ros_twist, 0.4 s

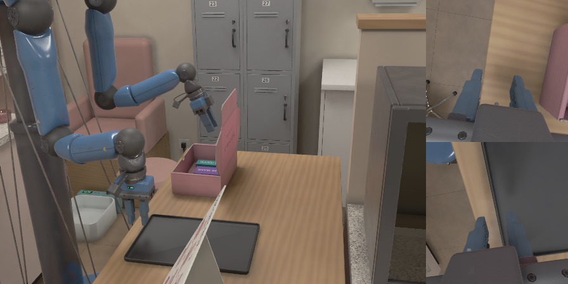R 389 -355 58, 0 0 -100, 100 1 0, 27. L 455 252 103, 41 -1 -91, -2 -100 0, 40. Base. Camera 857 -1396 730, -22 90 -38, 97 22 -3

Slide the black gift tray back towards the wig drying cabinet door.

right_twist: {linear: {x: 0.000, y: 0.000, z: -0.048}, angular: {x: 0.00, y: 0.00, z: 0.00}}
right_gripper: {position: 0.027}
left_twist: {linear: {x: 0.000, y: 0.000, z: 0.000}, angular: {x: 0.00, y: 0.00, z: 0.00}}
left_gripper: {position: 0.040}
cmd_vel: {linear: {x: 0.000, y: 0.000}, angular: {z: 0.000}}
